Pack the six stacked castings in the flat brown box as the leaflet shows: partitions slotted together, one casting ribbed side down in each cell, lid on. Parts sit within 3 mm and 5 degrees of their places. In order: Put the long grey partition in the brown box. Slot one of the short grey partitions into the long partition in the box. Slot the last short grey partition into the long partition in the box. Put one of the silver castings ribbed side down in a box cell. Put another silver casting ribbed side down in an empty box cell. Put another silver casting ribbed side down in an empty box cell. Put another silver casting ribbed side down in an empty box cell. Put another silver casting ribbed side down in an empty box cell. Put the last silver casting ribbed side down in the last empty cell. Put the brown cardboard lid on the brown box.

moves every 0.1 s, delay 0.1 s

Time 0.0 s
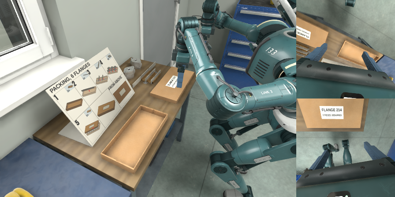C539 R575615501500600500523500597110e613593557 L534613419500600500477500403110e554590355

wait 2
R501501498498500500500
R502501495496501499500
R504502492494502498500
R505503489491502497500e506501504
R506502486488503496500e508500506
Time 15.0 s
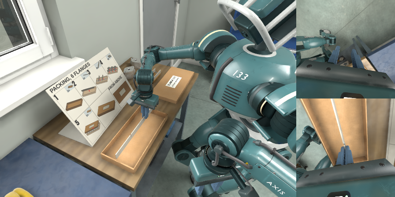C539 R496659409500600500411500545002e506616482 L539631312500600500402500479037e595593265

R500509500
R500510500
R500510500
R500511500
R500512500
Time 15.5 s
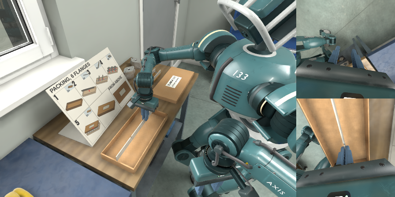C539 R496664409500600500411500545002e507618483 L539631312500600500402500479037e595593265

R500513500
R500513500
R500508500
hold
R500501500
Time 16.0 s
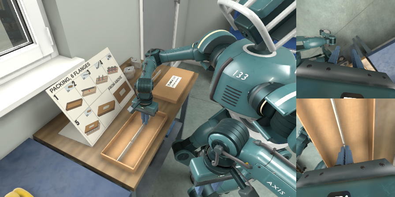C539 R496669409500600500411500545002e507620483 L539631312500600500402500479037e595593265

hold
R500501500500500500516
hold
hold
hold
R500497500
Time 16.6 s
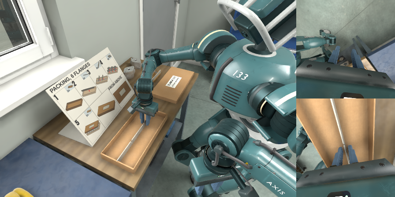C539 R496669409500600500411500545018e508621483 L539631312500600500402500479037e595593265

R500485500
R500473503
R500471517
R501474533500500500504
R502483545
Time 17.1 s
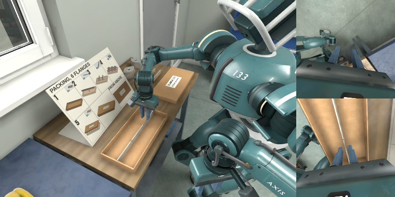C539 R496658414500600500411500545018e509615490 L539631311500600500402500479037e595593265

R502492550
R502497552
R502497551
R502497551
R502498553501500500505
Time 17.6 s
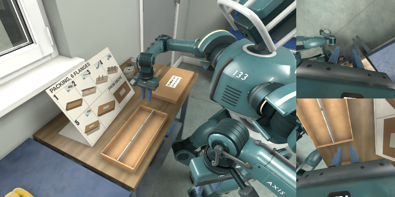C539 R497654442500600499411500545022e527608514 L539631312500600500402500479037e595593265

R502498553
R502498552
R502499551500500500497
R502500553
R502500552
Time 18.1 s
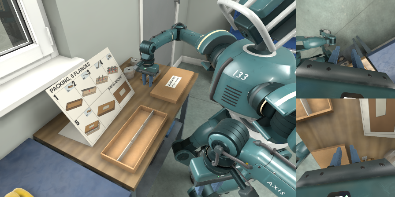C539 R499653471500600500411500545024e552596528 L539631312500600500402500479037e595593265

R502500551
R502500552e532484506
R502501552
R501502552
R502505549
